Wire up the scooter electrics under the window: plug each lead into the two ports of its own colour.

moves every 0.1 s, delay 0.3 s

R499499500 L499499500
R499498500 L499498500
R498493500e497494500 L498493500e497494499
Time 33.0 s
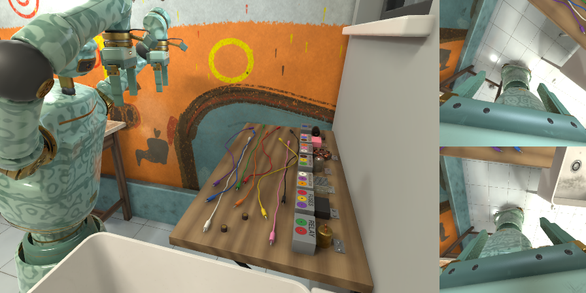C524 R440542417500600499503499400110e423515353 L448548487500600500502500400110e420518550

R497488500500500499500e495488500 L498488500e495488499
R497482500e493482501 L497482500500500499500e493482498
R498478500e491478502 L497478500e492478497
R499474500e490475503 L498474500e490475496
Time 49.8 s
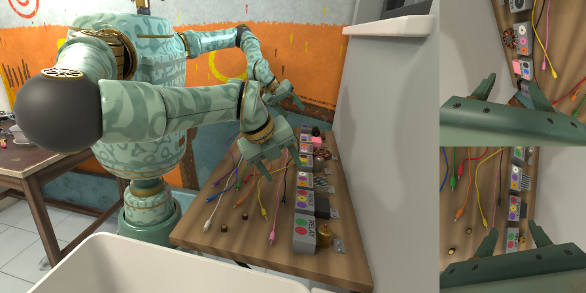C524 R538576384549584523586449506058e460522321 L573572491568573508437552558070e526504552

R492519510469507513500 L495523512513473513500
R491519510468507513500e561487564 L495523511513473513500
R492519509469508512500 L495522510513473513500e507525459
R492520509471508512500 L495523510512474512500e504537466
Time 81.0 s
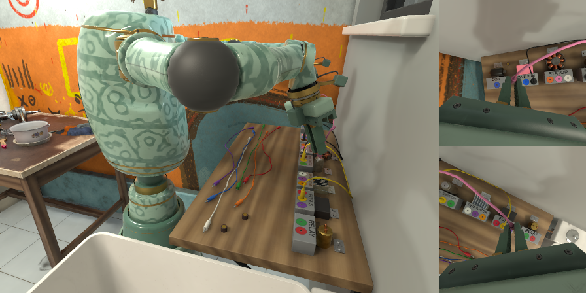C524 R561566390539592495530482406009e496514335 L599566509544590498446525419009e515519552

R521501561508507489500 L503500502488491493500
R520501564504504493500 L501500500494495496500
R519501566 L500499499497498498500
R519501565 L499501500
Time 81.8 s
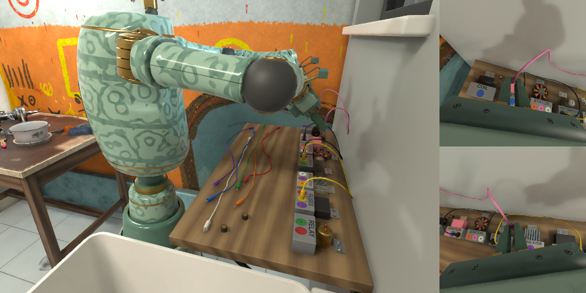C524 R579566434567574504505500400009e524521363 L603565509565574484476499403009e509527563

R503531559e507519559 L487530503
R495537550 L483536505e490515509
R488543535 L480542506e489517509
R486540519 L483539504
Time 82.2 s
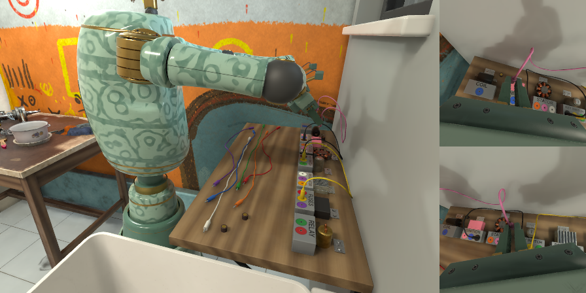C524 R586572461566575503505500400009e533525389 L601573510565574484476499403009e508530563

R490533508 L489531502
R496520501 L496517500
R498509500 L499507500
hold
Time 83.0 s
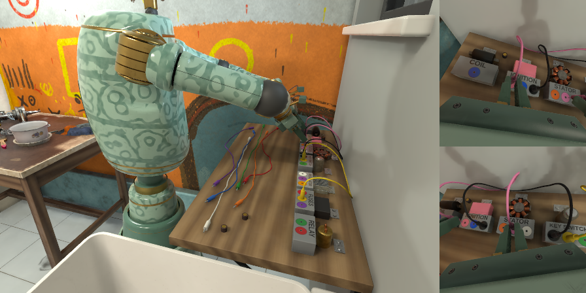C524 R582594478567574504505500400009e532538406 L593594512565574484476499403009e502540567

R500502499 L499504498
R500503499 L499505499
R499504499 L499504500
R499505500 L499504500
R499505500 L500505500500500501500
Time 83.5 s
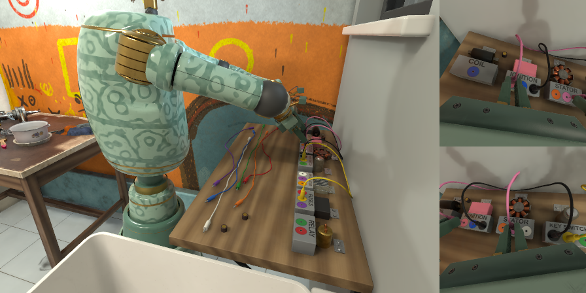C524 R582595478567574504505500400009e531538406 L593595512565574484476500403009e502541566

R500508500500500501500 L500508500
R499511499500500502500 L499510500501500502500
R499512499499500503500 L499513500501500502500
R499514499499500503500 L499515500501500503500
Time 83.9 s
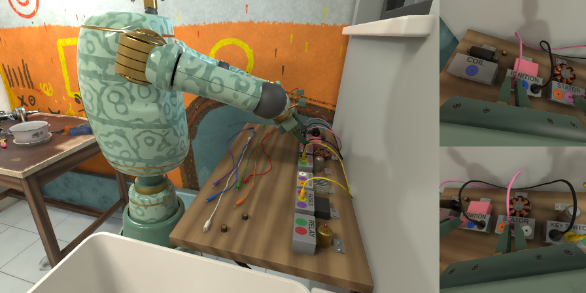C524 R582597478567574504505501400009e531539406 L593597512565575484476500403009e502542566

R499515499 L499517500
R499515499500500504500 L499516500501500504500
R499516499 L499517500
hold
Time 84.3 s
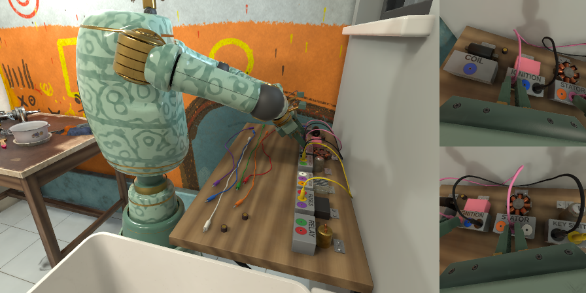C524 R582599478567574504505500400009e530541407 L593600512565575485476500403009e503543564

hold
R499510499499500503500 L499510500500500503500
R499504500500500501500e501497500 L500505500500500501500
R499501500500500501500 L500502500
R499499500500500500510 L500500500500500500510
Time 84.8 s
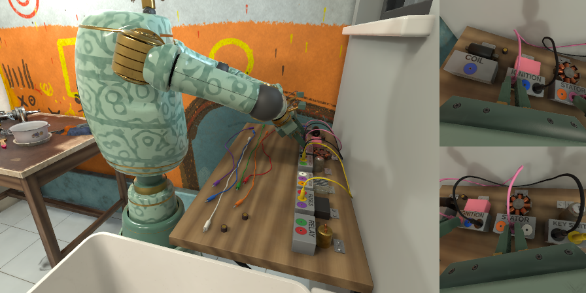C524 R582599478567574504506501400009e530541407 L593600512565575485477501403009e503543564

R499499500500500500509 L500499500500500500508
hold
hold
R498498499 L499499499
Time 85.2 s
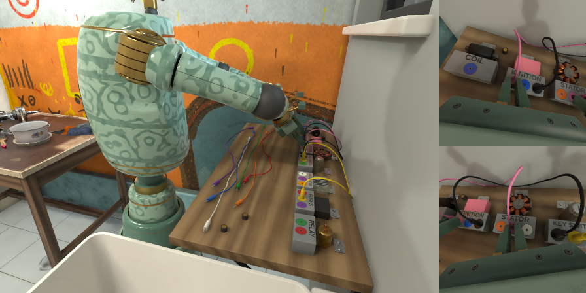C524 R582600478567574504505501400019e531540407 L593600512565574485477500403018e502543565

R493492499 L496495500
R486484499 L492490502
R474473497498499503500 L486484504500501500500
R464467494497497506500 L481479505502502502500
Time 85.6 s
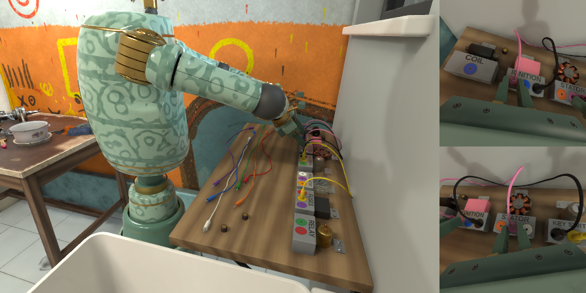C524 R582599478567574504506501400018e531540407 L593599512565574485477500403017e502543565

R456470484493494512500e507477482 L478476505508506506500
R453481473490491519500e506475478 L476478506514511511500
R456493466488490522500 L476482507518514515500
R462501465488490523504 L476487508520516517504
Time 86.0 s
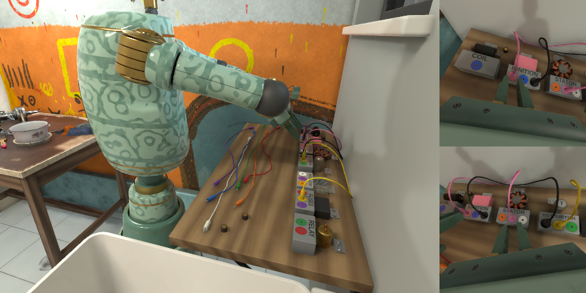C524 R571589476564577504508499400018e532536402 L588593514564575485475501403017e499540570

R465505465488490523500 L474493508522517518500e513474492
R466506466488490523500 L475497509522517518500e513477489
R466506465488490523500 L475501508522517517500
R466506465488490523500 L475504508521517517500
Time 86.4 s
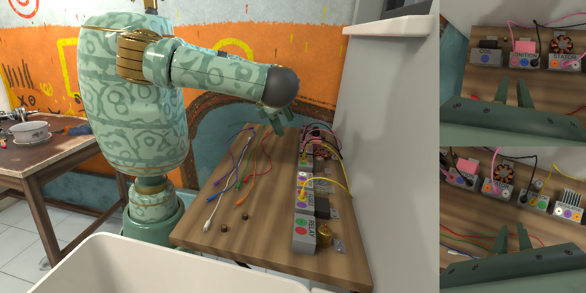C524 R553584463539592498524488404022e533528392 L578585517546588494456517412021e502529572

R467506465488490523500 L476506508522516518500
R467506466488490523500 L478506507522516518500
R467506467488490523500 L478507506521516517500
R467506466488490523500e498502494 L477509507522517517500
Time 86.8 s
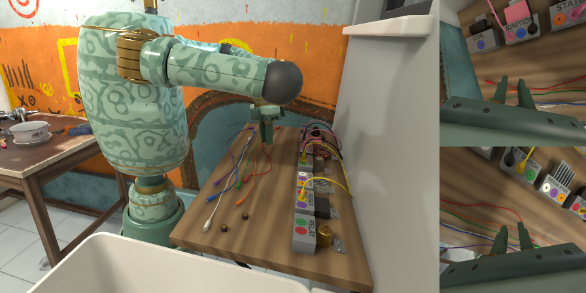C524 R539587448509598485543483411022e533524385 L567586520525596514430528434021e507522567

R468507466488490522500e498505496 L478509507522517517500
R468509466488489522500e499505498 L479509505521516517500
R468511466488489522500e499508499 L479511505521516517500
R467513465488490522500 L479514506521516516500
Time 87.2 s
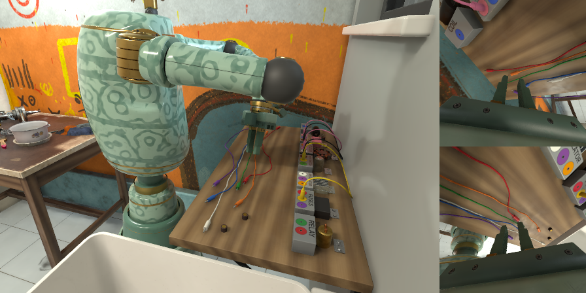C524 R525590434481593468561485422022e532523381 L557589524508591541411525462021e513519558

R465516464490492518500 L479516505517513513500
R465518464493494513500 L479518505512509510500
R472515472496497508500 L483515504506505505500
R482510482 L489510503
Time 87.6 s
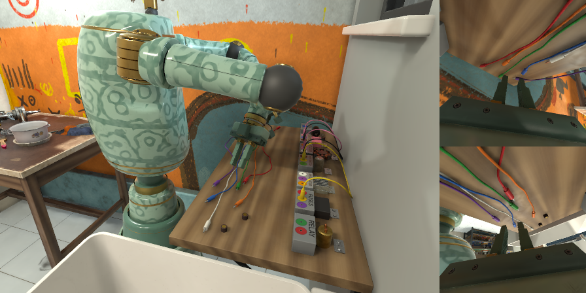C524 R512594419461576449575494435022e531527380 L549594526500575566401508491021e517520547

R491505491 L494506502500500500500
hold
R499500500
hold
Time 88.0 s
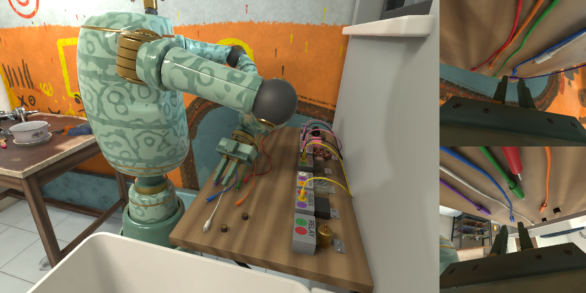C524 R500601407454567441579500439022e528533374 L542600528501567574400500501021e518524543

R499500500
R496501496500501500500 L499501505500498500500
R493503492500503500500 L500502511500496500500
R490505489499505500500e491507484 L500504516500494500500
R489507487499506500500 L499506518500493500500
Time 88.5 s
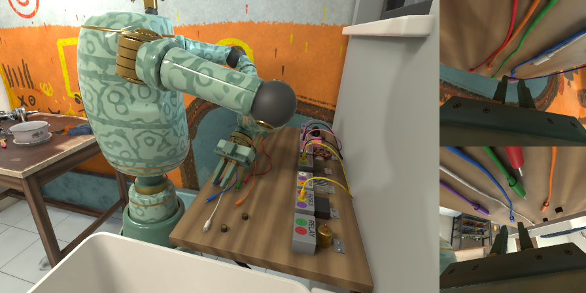C524 R499601406454567441579500439022e527533373 L541601528500567574400500500021e518525543

R492509490 L499509513500495500500
R496511496 L500511506
R499510499 L500510502
R500507500 L500507500
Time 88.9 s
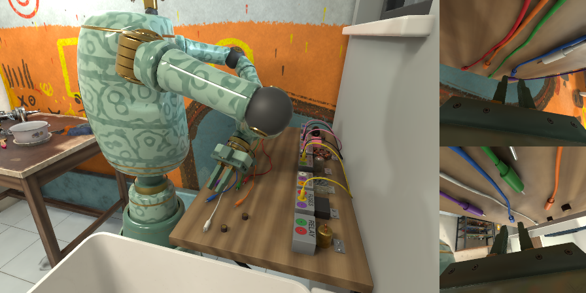C524 R496603402451566444575500434022e524535368 L541603534494567574400500492021e517526547

R500504500 L499505499500500500500
R500503500 L499503499
hold
hold
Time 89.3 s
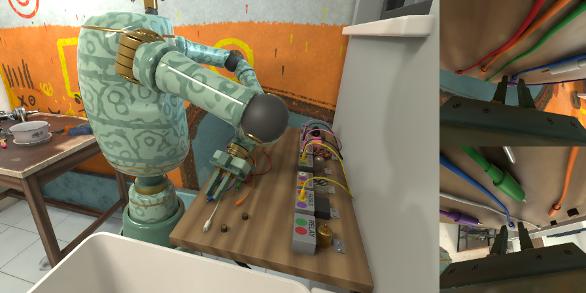C524 R495607401450566444574500433022e523538367 L541607536493567574400500491021e516529547

hold
R500502500501500499478 L499501500500500500478
hold
hold
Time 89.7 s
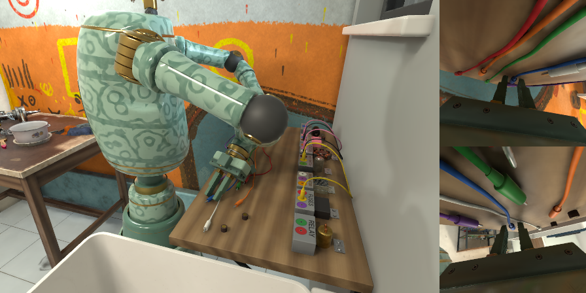C524 R495608401450566444574500433022e523538367 L541607536493567574400500491021e516530547

hold
R500496500 L501496500
R500486500 L501486500
R503470502501502497500 L504470501497498497500
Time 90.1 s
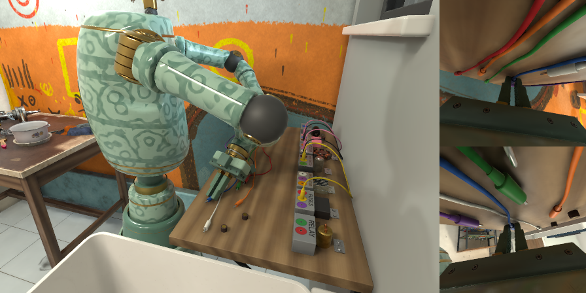C524 R495608401450567445574500433009e522538367 L541607536493566574400500491009e516529547

R509457505504503493500e502466488 L508457502493494494500
R519453507507505487500e497462482 L517453502489490490500
R528456507509507482500e492463478 L526457501485486485500
R536461507511509479500 L533463500482484482500
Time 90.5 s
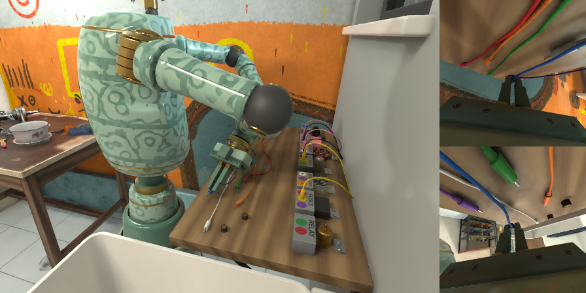C524 R496599402452570447573499432009e523533365 L543599536493569572401502489009e516524549

R543466508512509478500 L539467499481483481500
R547471509512508478500 L542472499481484482500
R551474509512508477500 L545475498481484481500
R555478510512509477500 L548478498481483481500
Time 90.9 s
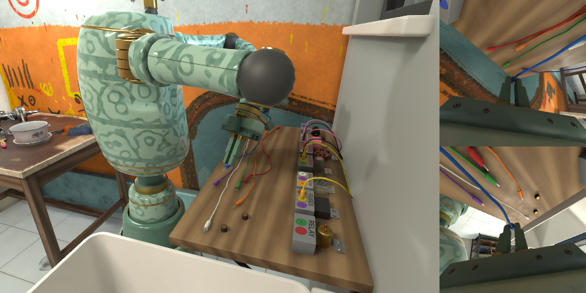C524 R509581405469588463564491424009e520518356 L555581536498585552408519465009e512512559

R555482511512509477500 L548482498481484481500
R557485513512509476500e496508496 L549485497480484480500
R556488514512508476500 L547489496481484480500
R554491515512508477500 L545492495481483480500
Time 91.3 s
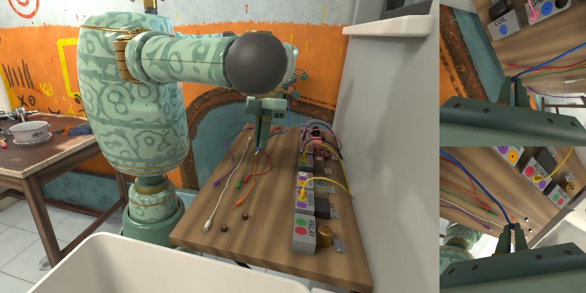C524 R532571409496598482549486414009e515512350 L574570535512595527427527437009e510510563

R551495515512509477500 L541496494481483480500
R548498519512509476500 L537498494481484480500
R544499525512508476500 L531500495480484480500
R540500535512508478500 L525501495482485482500
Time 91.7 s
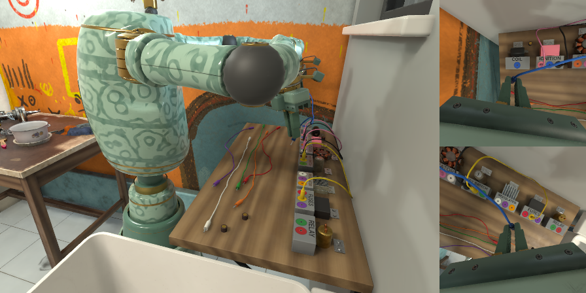C524 R555566415528596498534488407009e514515349 L594566533535594506453523415009e510513563

R537501547510507480500 L519501495484487484500
R532501557507505486500 L512501497489490489500
R525501563505502492500 L505502498493494494500
R520501564502501496500 L501501499497498497500
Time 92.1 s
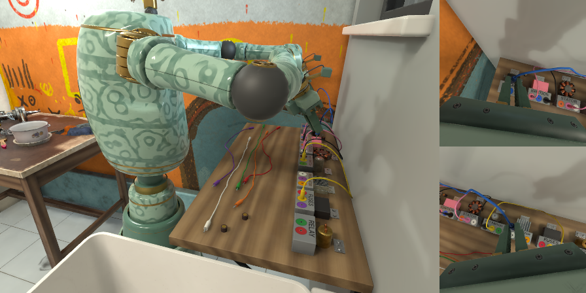C524 R574565428557582508519496402009e518523354 L607565531559581493479507403009e509519564

R518501565501500498500
R518502566 L499502500
R517505565 L499505499
R515512563e504503564 L498510500
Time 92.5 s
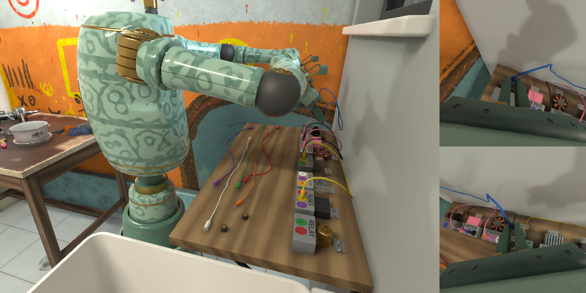C524 R585566454566575509515500401009e529528375 L610565531566575491487500401009e508522566

R512520563e498504567 L495516500
R508526561 L491522502
R502531559 L486526504
R494536549 L483530505
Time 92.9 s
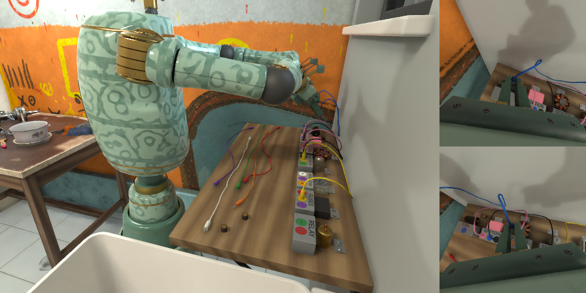C524 R593569480566575510515500401009e534529403 L609569531566575491487500401009e507524566

R487542534 L481535505
R486541519 L483535504
R490532508 L490527502
R494520502 L496516500
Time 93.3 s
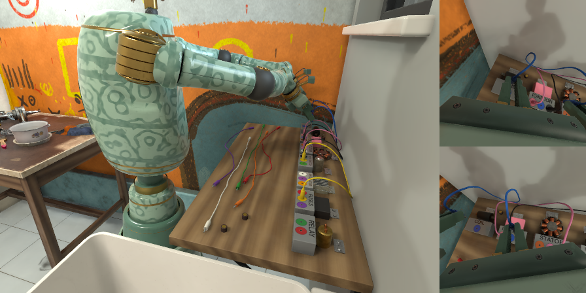C524 R594583503566574510515500401009e528533430 L603581532566575491487500401009e504529570

hold
hold
hold
R499505499 L500501500
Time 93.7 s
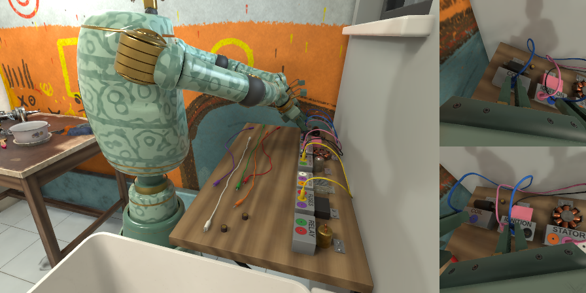C524 R590594506567574511515500401009e523539437 L600591533566575491487500401009e501535571

R499507499500501501500 L500503500
R499508499 L500504500
R499507499 L500503500
R499508499 L500504499
R499509499 L500506499
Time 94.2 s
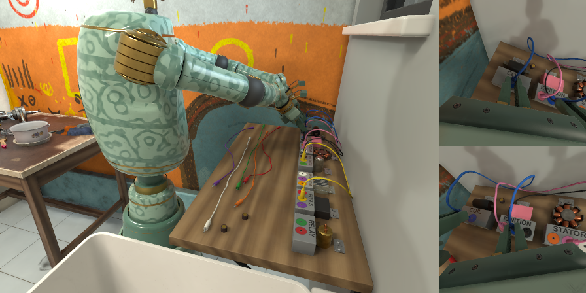C524 R590595506566574510515500401009e522540437 L600592533566575491487500401009e501535571

R499510499499500501500 L499508500
R499512499499500502500 L500510501500500501500
R499515499500500503500 L500513501501500503500
R499518499500500504500 L500515501e504501495
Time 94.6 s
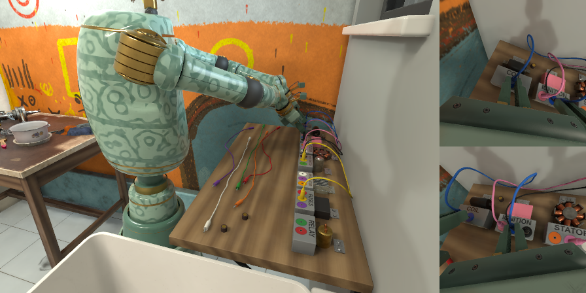C524 R590597506566574510515500401009e521541438 L600594533566575491487499401009e501536570

R499519499 L500516501501500503500
R499521499 L500516501
R499521499
R499521499500500506500
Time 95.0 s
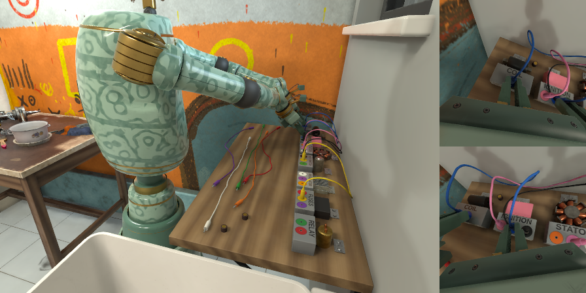C524 R590599506566574510515500401009e520541440 L600596533566575491487500401009e501537569

hold
hold
R499524499
R499526499499501507500
